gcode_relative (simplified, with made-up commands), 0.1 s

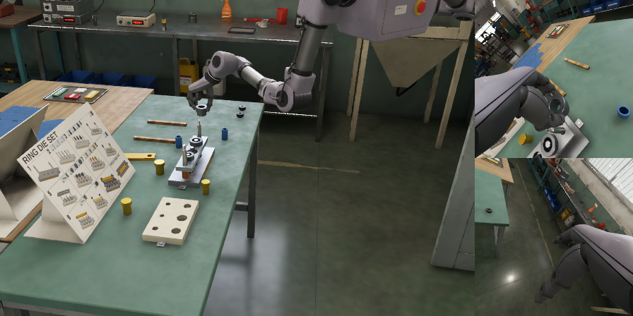R 449 -425 377, 0 0 -100, 100 0 0, 96, tips 15 -12 123, 26 105 124, 5 106 125, -16 106 122, -40 102 103. L 502 349 182, 0 0 -100, -89 -46 0, 37, tips 15 -20 124, 23 -73 125, 5 -72 125, -12 -41 56, -27 -39 53. Base. Camera -922 1201 869, 71 -51 -48, -58 -82 2

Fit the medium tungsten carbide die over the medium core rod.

T2 G91 G1 X-15.2 Y13.1 Z7.4 A-0.1 B0.2 C2.2 S22.6
